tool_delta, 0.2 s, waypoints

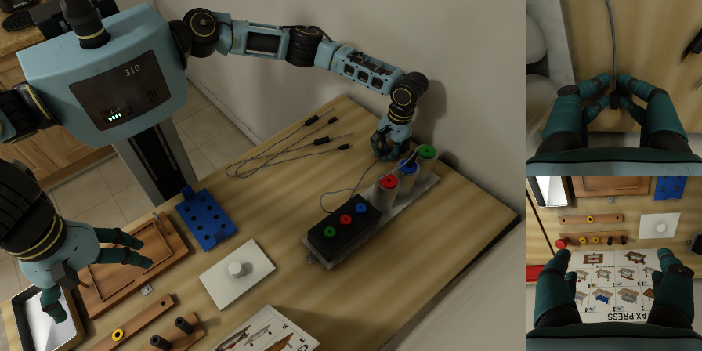R -284 460 165, 0 100 0, 82 0 57, 112, tips 19 -66 131, 19 66 131, -19 66 131, -19 -66 131. L 290 760 616, -5 100 -4, -61 0 79, 7, tips 18 11 131, 19 -12 131, -19 -14 131, -19 15 131. Base. Camera 776, -7 81 59, 100 9 0

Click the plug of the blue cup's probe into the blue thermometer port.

R499501500 L500500503500501500493t500496500i500504500m500499500r500499500 B500500500
